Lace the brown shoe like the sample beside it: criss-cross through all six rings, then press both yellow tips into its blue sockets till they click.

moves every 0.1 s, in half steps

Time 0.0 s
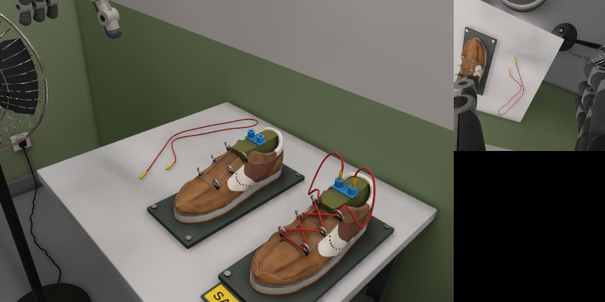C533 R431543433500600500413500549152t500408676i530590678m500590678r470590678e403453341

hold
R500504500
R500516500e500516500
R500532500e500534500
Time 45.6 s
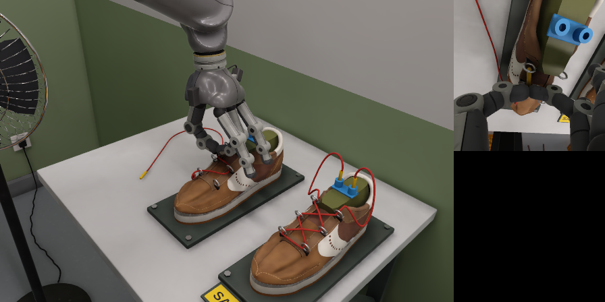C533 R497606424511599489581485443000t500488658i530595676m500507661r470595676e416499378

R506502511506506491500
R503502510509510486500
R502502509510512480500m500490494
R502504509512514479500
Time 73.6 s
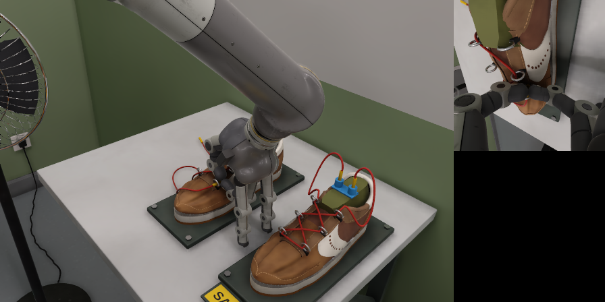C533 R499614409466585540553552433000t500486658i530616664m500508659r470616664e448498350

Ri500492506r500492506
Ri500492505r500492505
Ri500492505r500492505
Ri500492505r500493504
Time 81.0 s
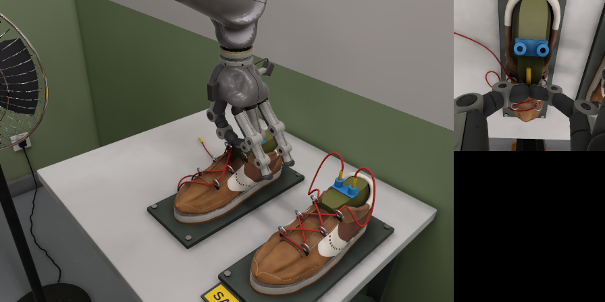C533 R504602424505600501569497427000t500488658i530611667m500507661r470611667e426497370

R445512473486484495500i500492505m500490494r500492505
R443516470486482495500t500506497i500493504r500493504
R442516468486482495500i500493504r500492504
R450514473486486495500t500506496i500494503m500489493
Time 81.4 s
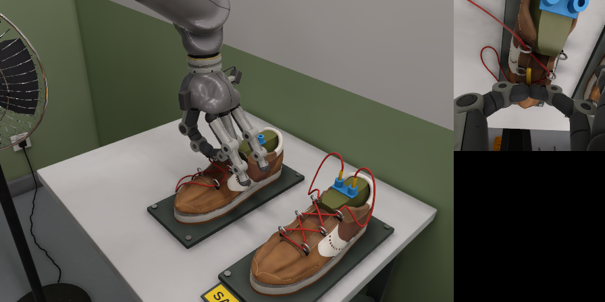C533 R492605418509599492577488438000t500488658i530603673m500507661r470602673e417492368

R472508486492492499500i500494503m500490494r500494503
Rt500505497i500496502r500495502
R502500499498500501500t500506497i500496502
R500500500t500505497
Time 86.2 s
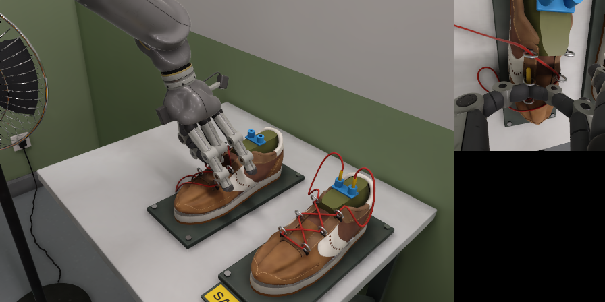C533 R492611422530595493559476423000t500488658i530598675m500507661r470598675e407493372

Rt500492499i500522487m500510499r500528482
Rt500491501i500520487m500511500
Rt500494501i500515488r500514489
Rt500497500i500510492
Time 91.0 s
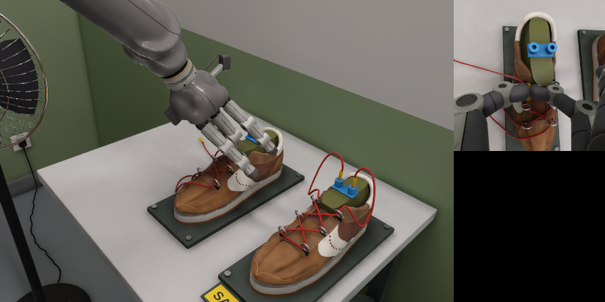C533 R502603429546586521559488420000t500488658i530604672m500509660r470612667e406487363

R531492505489494528500t500512493m500481488
R528496507487494532500t500512492i500497501m500481487r500497502
R528496507487496532500i500497501m500480487
R528496504484496532500t500513492m500479486
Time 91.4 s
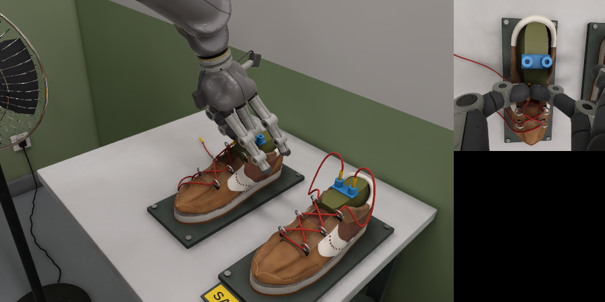C533 R507602430524596512564494423000t500488658i530599674m500509660r470609669e420491365

R528496504484496532500t500513491i500498501m500478485r500498501
R524500505489498528500t500514491i500498501r500497502
R520504503491498522500
R512510503494498512500t500513491i500497502r500496503
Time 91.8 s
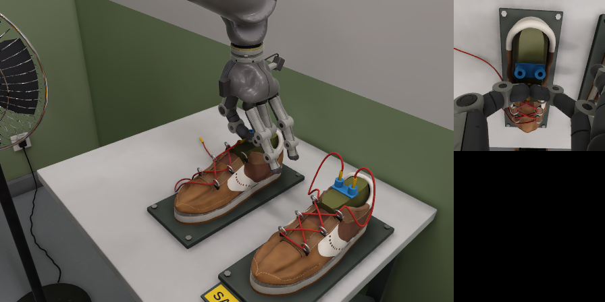C533 R512602431505600504566500425000t500488658i530598675m500509660r470607671e433501371

R507514502496498505500t500510493i500495502m500483489r500496502
R503512500t500507496i500494503m500488493r500497501
Ri500497501r500501499
Rr500498501
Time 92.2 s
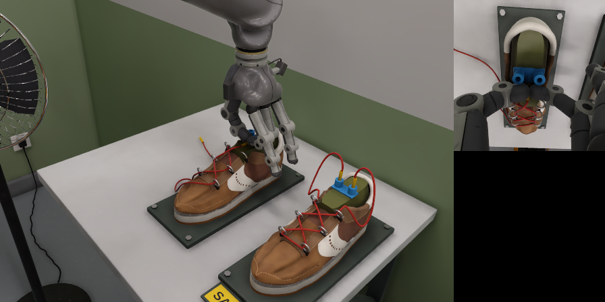C533 R512604431504600503567500425000t500488658i530593677m500509660r470604672e435503372

Ri500501499r500495502
Rr500496502
Rr500497501
Ri500501500m500489493r500496502
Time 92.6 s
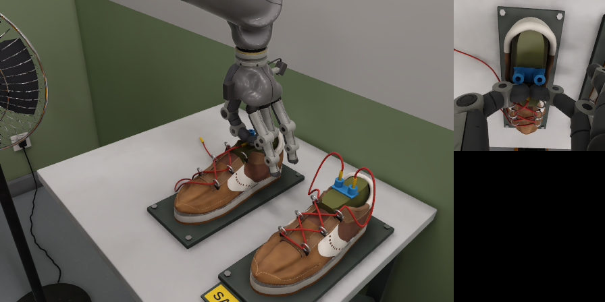C533 R512604431504600503567500425000t500488658i530593676m500509660r470599674e435503372

Rt500504497m500494496r500498501
Rt500501500i500499500m500499500r500501500
Rt500499500i500499500m500501500
Rt500497500m500503500
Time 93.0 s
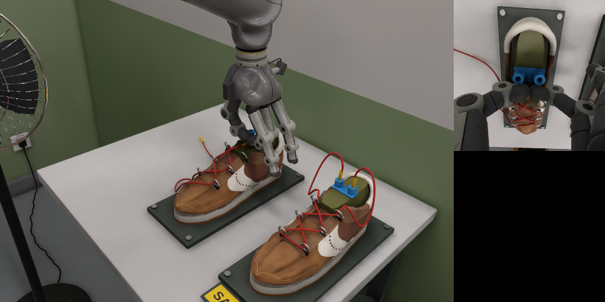C533 R512604431504600503567500425000t500488658i530593676m500510661r470600675e435503372

Rt500495500m500504500
Rt500494500i500512494m500507500r500510494
Ri500520489r500517489
Ri500524487r500519487
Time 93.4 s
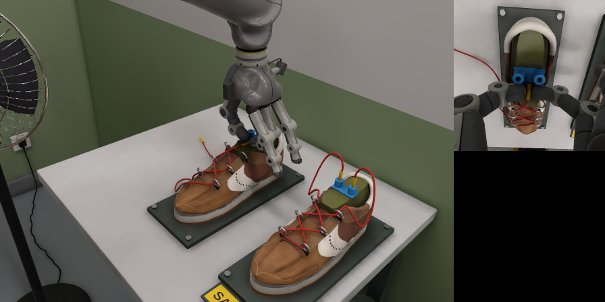C533 R512604431504600503567500425010t500482658i530606670m500516661r470611668e435503372

Ri500519488
Ri500513491r500510492
R495498496i500506494m500500499
R486494488r500504496
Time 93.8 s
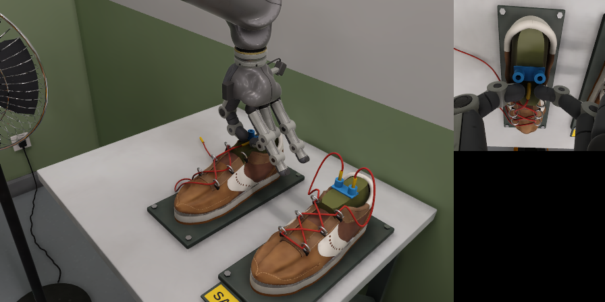C533 R512604430504600503567500425012t500482658i530620661m500517660r470623659e435503372

R481492481i500505496r500502498
R477492479
R484494485
R491496492i500505496
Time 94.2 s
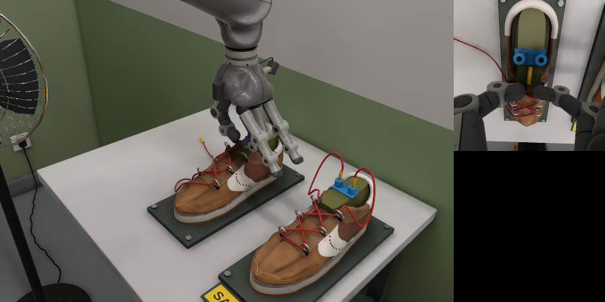C533 R508602427504600503567500425012t500482658i530622659m500517660r470624657e431499369

hold
Ri500502498
hold
hold
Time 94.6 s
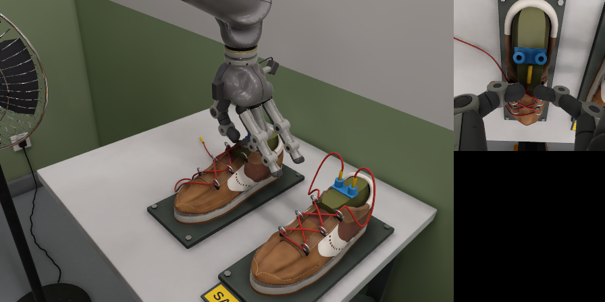C533 R507602427504600503567500425012t500482658i530625657m500517660r470624657e431498369

hold
hold
hold
hold
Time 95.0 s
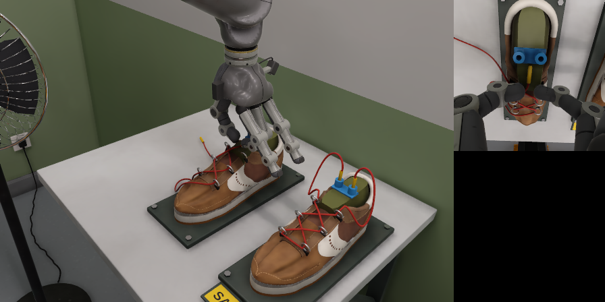C533 R507602427504600503567500425012t500482658i530625657m500517660r470624657e431498369

R500510500500498500500
R500518500500496500500t500504499m500496500
R500514500501496502500t500505499m500495500
R500504500
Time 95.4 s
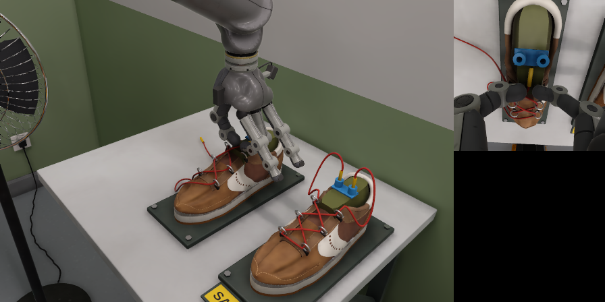C533 R508605427503600503568500427005t500485658i530625657m500513660r470624657e432499369

Rt500504500m500495500
Rt500503500m500496500
Rt500503501m500496501
Rt500504500m500496500
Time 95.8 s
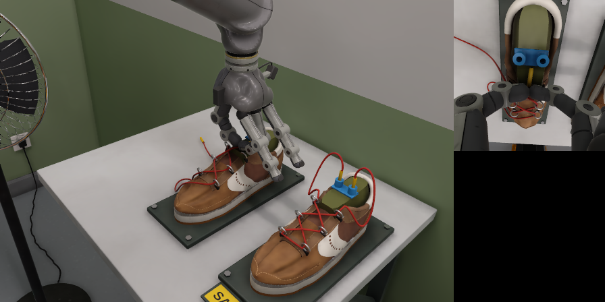C533 R507605427503600504568500427000t500488658i530625657m500509660r470624657e432499369

Rt500504500m500495500
Rt500504500m500495500
Rt500502498i500499501m500495497r500499501
R500504500t500507495i500494505m500488492r500494505
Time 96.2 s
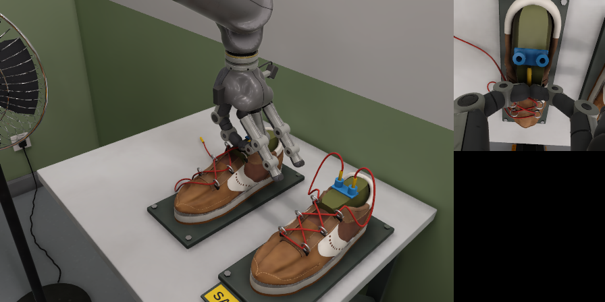C533 R508604427503600504568500427000t500489659i530624657m500508661r470624657e432499369

Rt500511492i500493506m500481487r500493506
Rt500512492i500493506m500480487r500493506
Ri500492506r500492506
Rt500510494i500492506m500483490r500492506
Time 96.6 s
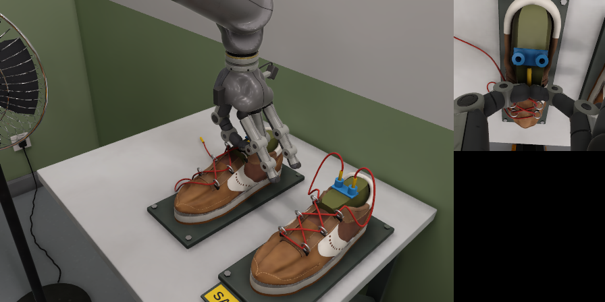C533 R508605427503600504568500427000t500489658i530615665m500508660r470615665e432499369

Rt500508495i500492506m500486492r500492506
Rt500506497i500492505m500490495r500492505
Rt500503498i500497502m500494497r500497502
R500500500i500502498r500502498
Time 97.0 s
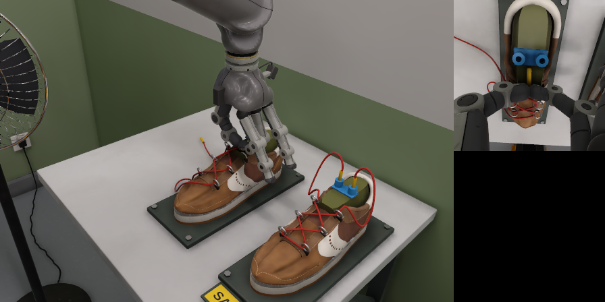C533 R508604427503600504568500427000t500489658i530608670m500508661r470608670e432499369

R496490498
R492482493501504502500t500504498i500504497m500493496r500504497
R488484484504512505500t500505498i500501499m500492496r500501499
R486494478504520509500t500505497i500496502m500492495r500496502
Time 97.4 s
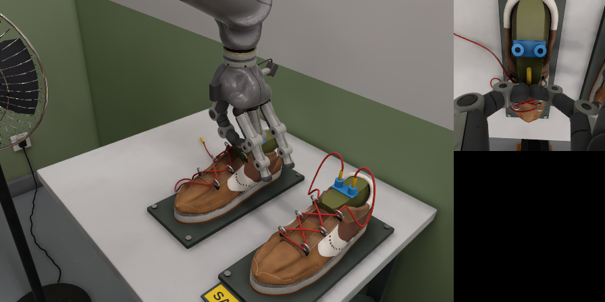C533 R505602424501600505564503423000t500489658i530611667m500508661r470611667e431497367

R484502472504524512500t500506497i500492505m500491495r500492505
R480504470505528514500i500492505m500490494r500492505
R480506470508530514500i500493504r500493504
R483504473508526514500t500507496i500492504m500488493r500492504
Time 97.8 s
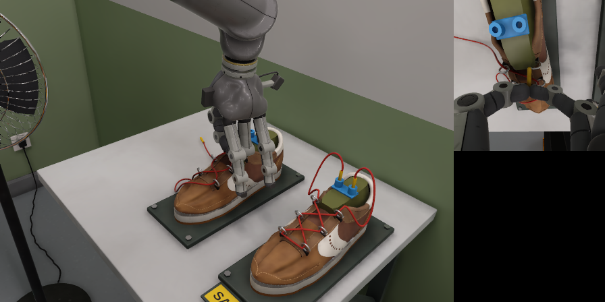C533 R501603418493599511545513412000t500489658i530603672m500508661r470603672e430494363

R490504483504514509500
Rt500508495m500487492r500497502
Rm500486492r500499501
Rt500506496i500498501m500490494r500498501
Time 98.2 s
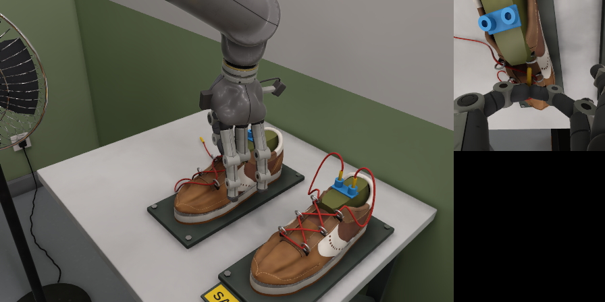C533 R500603417491599512541515410000t500489658i530598674m500508661r470598675e430493361

Rt500504498m500493496r500498501
R500508500i500503499r500503498
R502518499i500505498r500505497
R506518501
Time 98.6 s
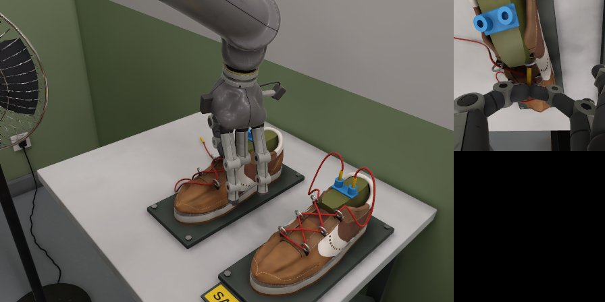C533 R500606417490599512541515410000t500489658i530601674m500508661r470600673e431494362

R511508504i500505497m500494497r500506497
R512502506500500497500i500506497r500506497
R512500506504502495500i500505497m500493496
R511502504509502488500m500494496
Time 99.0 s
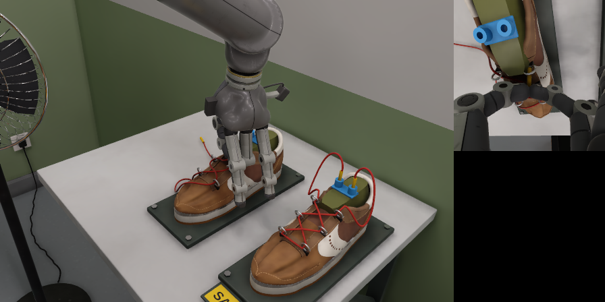C533 R503606418493599514541516410000t500489659i530606670m500508661r470606670e432495363

R510504503516502481500i500502499r500502499
R507504502522502476500i500502499m500493496r500502499
R505502504523502473500i500503498m500494496r500503498
R507502502519502479500i500503498r500503498
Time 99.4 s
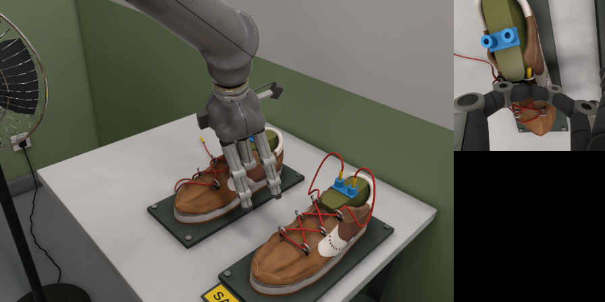C533 R505607419511595529543522413000t500489659i530609669m500508661r470609669e427489357

R508502501515502484500i500504497r500504497
R508500501509502488500i500504497r500504497
Rr500504497
Ri500503498m500493496
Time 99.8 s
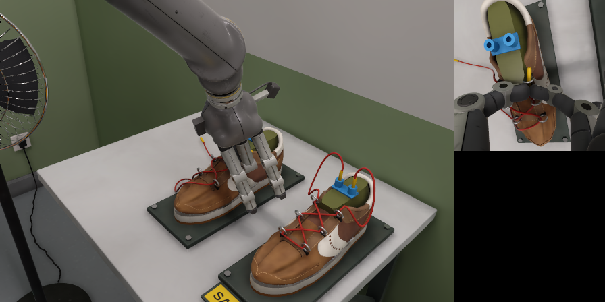C533 R506607420517593534544523413000t500489658i530613666m500508661r470613666e425487353

Rt500504497i500501500r500501500
Ri500499501m500492495r500499501
Rt500503497i500500499m500494496r500501500
Rt500497499i500505496m500502498r500505496
Rt500492500i500511491m500508499r500510492
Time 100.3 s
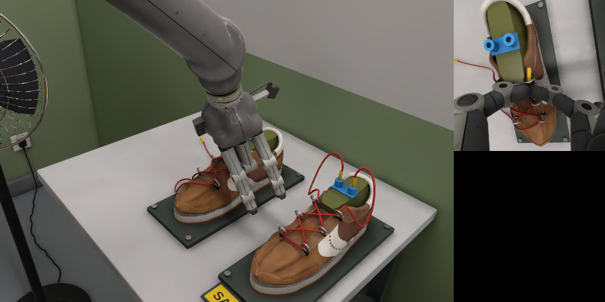C533 R506607419517593534544523413000t500489658i530614665m500508660r470615665e425487353

Rt500491501m500510500r500510492
Rt500490501i500507495
Rt500492501
Rt500493501
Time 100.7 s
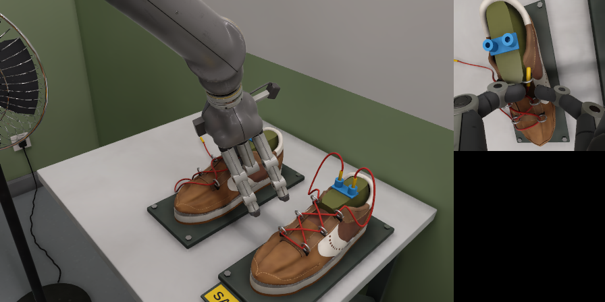C533 R506607419517593534544523413013t500482657i530624657m500518660r470625657e425487353

Rt500494502
R501494502501500502500t500494502
R502486499
R508484501506496508500
